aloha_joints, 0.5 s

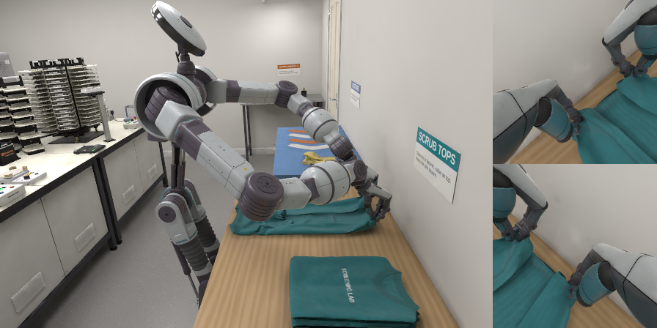R joints 62 34 -69 85 35 -56 44, 789 -106 66, 2 1 -100, 98 20 2, 0, tips 23 46 153, 31 64 155, 10 60 154. L joints 91 31 -114 84 46 -40 69, 790 87 67, 0 0 -100, -98 21 0, 0, tips 21 -46 153, 30 -64 155, 4 -58 153. Torso joints 559. Base. Camera 436 -1324 763, -13 93 -35, 99 11 -7
[1.595, 0.550, -1.984, 1.473, 0.798, -0.697, 1.209, 0.00, 0.021, -0.046, 0.153, 0.030, -0.064, 0.155, 0.004, -0.058, 0.153, 1.088, 0.592, -1.204, 1.488, 0.619, -0.980, 0.766, 0.00, 0.023, 0.046, 0.153, 0.031, 0.064, 0.155, 0.010, 0.060, 0.154, 0.559, 0.000, 0.000, 0.000]

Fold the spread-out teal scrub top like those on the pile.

[1.615, 0.565, -1.983, 1.508, 0.809, -0.717, 1.208, 0.00, 0.026, -0.083, 0.136, 0.028, -0.037, 0.142, 0.007, -0.050, 0.148, 1.097, 0.607, -1.199, 1.526, 0.629, -1.008, 0.771, 0.00, 0.026, 0.082, 0.137, 0.028, 0.038, 0.143, 0.007, 0.049, 0.147, 0.558, 0.000, 0.000, 0.000]
